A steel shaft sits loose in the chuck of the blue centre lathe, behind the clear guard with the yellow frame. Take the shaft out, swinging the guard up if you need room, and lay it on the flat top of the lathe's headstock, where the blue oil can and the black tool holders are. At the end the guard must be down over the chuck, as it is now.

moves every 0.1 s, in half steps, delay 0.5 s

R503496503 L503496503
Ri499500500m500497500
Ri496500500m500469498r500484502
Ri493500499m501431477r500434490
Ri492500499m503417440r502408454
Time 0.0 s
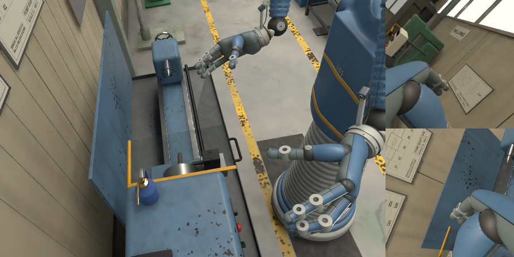C550 R505692496443509419428541555154t526483696i537667699m507668700r478668694e595590586 L536657338402518497498509600154t526517696i537333699m507332700r478331694e630580445

Ri494501499m503443434r504425417
Rm502478456r504468430
Ri499500500m501495484
R502498504m501498490r500501490
Rm500499493
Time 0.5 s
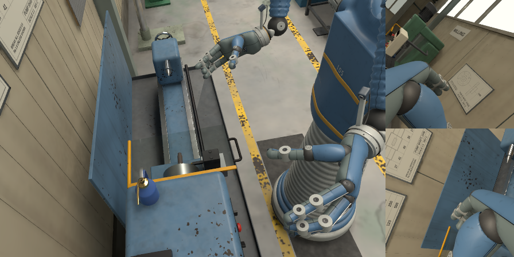C550 R505692496443510418428541555138t526483696i533666698m507627693r478638695e595590586 L536657338402518497498509600154t526517696i537333699m507332700r478331694e630580445

Rr500500499e482514513
Re470526535
Re457540556
Re453550567
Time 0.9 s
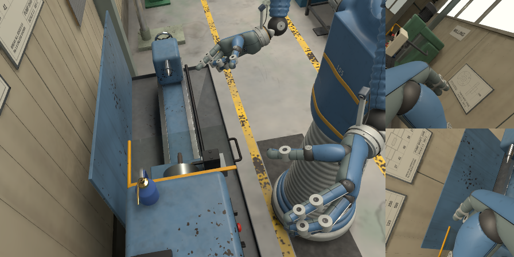C550 R505692496443510419428541556111t527482696i527668697m510570626r482564608e595590586 L536657338402518497498509600154t526517696i537333699m507332700r478331694e630580445

Re450556570
Re450560570
Re450564570
Re451568568
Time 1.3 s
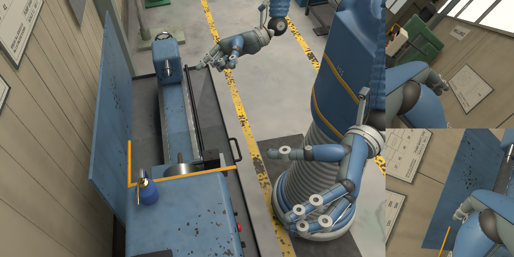C550 R505692496443510419428541556110t526482696i527667697m510570620r482564606e592592591 L536657338402518497498509600154t526517696i537333699m507332700r478331694e630579445

Re454570564
Re456572563
Re457574561
Re460578557
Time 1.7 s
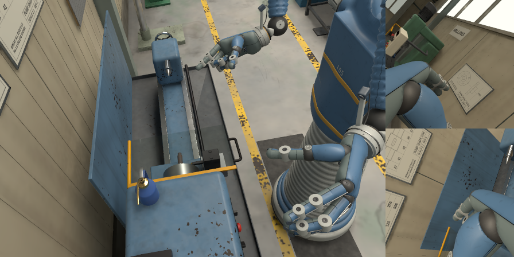C550 R505692496442510419428541556110t526482696i527667697m510570620r482564606e587598599 L536657338402518497498509600154t526517696i537333699m507332700r478331694e630580445

Re461580555
Re464582551
R503498503e465582549
Re468582545
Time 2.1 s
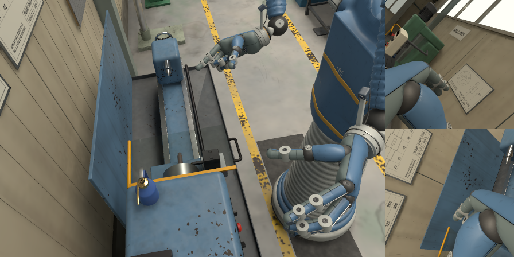C550 R505692496442510419428541556110t526482696i527667697m510570620r482564606e580610612 L536657338402518497498509600154t526517696i537333699m507332700r478331694e630579445

Re469584543
Re471584539
Re474582536
Re476586535
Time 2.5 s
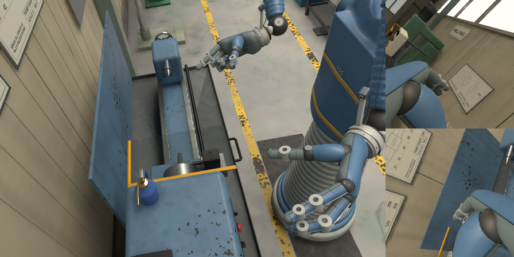C550 R505692496442510419428541556110t526482696i527667697m510570620r482564606e574621620 L536657338402518497498509600154t526517696i537333699m507332700r478331694e630579445

Re477586532
Re479586527
Re481584526
Re483584521
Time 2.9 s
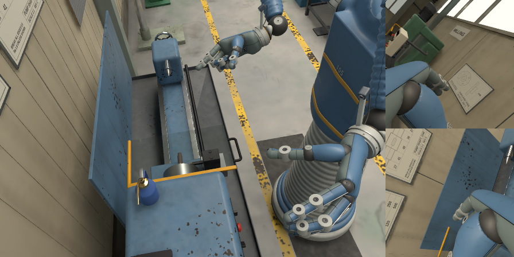C550 R505692496442510419428541556110t526482696i527667697m510570620r482564606e570633626 L536657338402518497498509600154t526517696i537333699m507332700r478331694e630579445

Re485584520
Re486584517
Re488584516 L503496503
Re489586514
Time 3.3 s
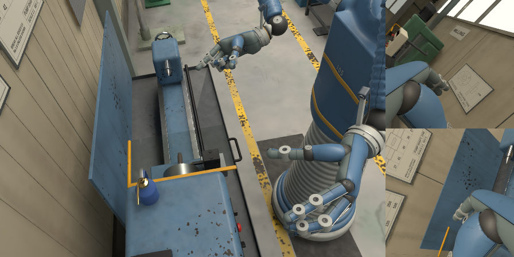C550 R505692496443510419428541556110t526482696i527667697m510570620r482564606e567646631 L536657338402518497498509600154t526517696i537333699m507332700r478331694e630579445

Re491582509
Re492586506
Re494582505
Re495584502
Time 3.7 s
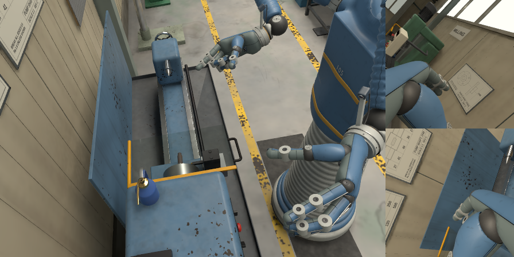C550 R505692496443511419428541556110t526482696i527667697m510570620r482564606e565655633 L536657338402518497498509600154t526517696i537333699m507332700r478331694e630580445

Re496580502
Re498582501
Re498582496 Le487508501
Re500584496
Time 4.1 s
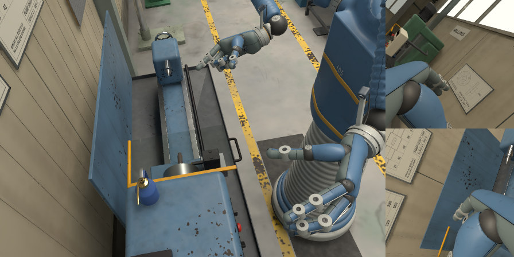C550 R505692496443510419428541556110t526482696i527667697m510570620r482564606e564667634 L536657338402518497498509600154t526517696i537333699m507332700r478331694e630579445

Re501584493
Re502582490
Re503580488
Re505584482
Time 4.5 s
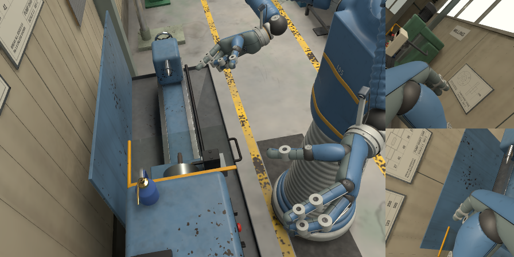C550 R505692496443511419428541556110t526482696i527667697m510570620r482564606e563680635 L536657338402518497498509600154t526517696i537333699m507332700r478331694e630579445

Re507582481
Re508582479
Re510582478
Re511582475
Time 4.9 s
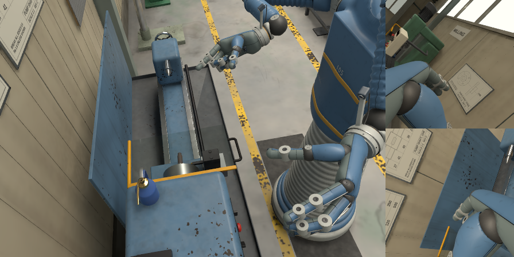C550 R505692496443510418428541556110t527482696i527667697m510570620r482564606e563692634 L536657338402518497498509600154t526517696i537333699m507332700r478331694e630579445

Re513582470
R504500500t500504501i500496501e512572473
R511518495503502507500t500511502i500488503e509550481
R522542486510500513500t500511501i500488502e509536485
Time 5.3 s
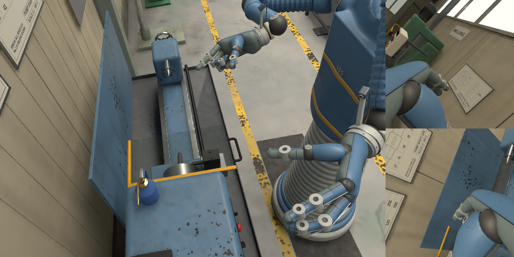C550 R505692496443510418428541555110t527482696i527667697m510570620r482564606e564704631 L536657338402518497498509600154t526517696i537333699m507332700r478331694e630579445

R532568475517500519500t500513500i500485500e510538487
R540586467521500523500t500511500i500489500e511546480
R546600462526500528500t500512500i500489500e511550475
R549606458529498531500t499513500i499487500e514552472
